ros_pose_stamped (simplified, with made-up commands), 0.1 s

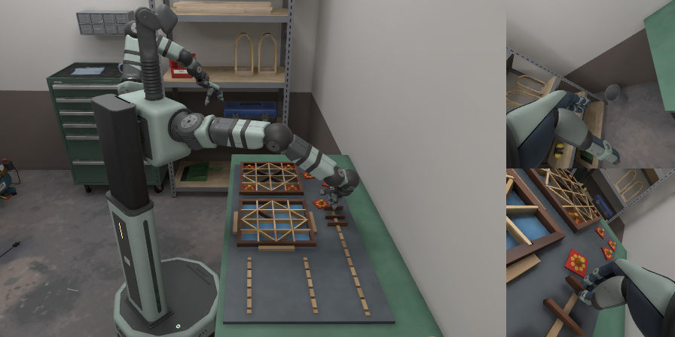R 421 -581 42, 1 0 -100, 71 71 1, 2, tips 13 31 104, 20 46 106, 6 46 105, -8 34 51. L 483 183 253, 0 0 -100, -100 0 0, 81, tips 13 10 103, 18 -89 104, 3 -89 105, -11 -90 102. Base. Camera -611 -1163 834, 62 61 -48, 70 -71 1
right_pose: {position: {x: 0.4211, y: -0.5806, z: 0.0422}, orientation: {x: 0.382, y: 0.924, z: 0.001, w: 0.005}}
right_gripper: {position: 0.0022}
right_thumb: {thumb_x: 0.0129, thumb_y: 0.0312, thumb_z: 0.1043}
right_index: {index_x: 0.0201, index_y: 0.0456, index_z: 0.1057}
right_middle: {middle_x: 0.0057, middle_y: 0.0464, middle_z: 0.1053}
right_ring: {ring_x: -0.0083, ring_y: 0.0339, ring_z: 0.0510}
left_pose: {position: {x: 0.4827, y: 0.1828, z: 0.2534}, orientation: {x: -0.707, y: 0.707, z: 0.002, w: 0.000}}
left_gripper: {position: 0.0806}
left_thumb: {thumb_x: 0.0126, thumb_y: 0.0103, thumb_z: 0.1033}
left_index: {index_x: 0.0178, index_y: -0.0890, index_z: 0.1043}
left_middle: {middle_x: 0.0034, middle_y: -0.0895, middle_z: 0.1053}
left_ring: {ring_x: -0.0106, ring_y: -0.0901, ring_z: 0.1021}
base: {forward: 0.0000, left: 0.0000, turn_left: 0.000}

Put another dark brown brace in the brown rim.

right_pose: {position: {x: 0.4131, y: -0.5738, z: 0.0608}, orientation: {x: 0.362, y: 0.932, z: 0.000, w: 0.000}}
right_gripper: {position: 0.0000}
right_thumb: {thumb_x: 0.0139, thumb_y: 0.0387, thumb_z: 0.1020}
right_index: {index_x: 0.0191, index_y: 0.0415, index_z: 0.1044}
right_middle: {middle_x: 0.0055, middle_y: 0.0432, middle_z: 0.1041}
right_ring: {ring_x: -0.0083, ring_y: 0.0339, ring_z: 0.0499}
left_pose: {position: {x: 0.4825, y: 0.1832, z: 0.2534}, orientation: {x: -0.707, y: 0.707, z: 0.001, w: -0.001}}
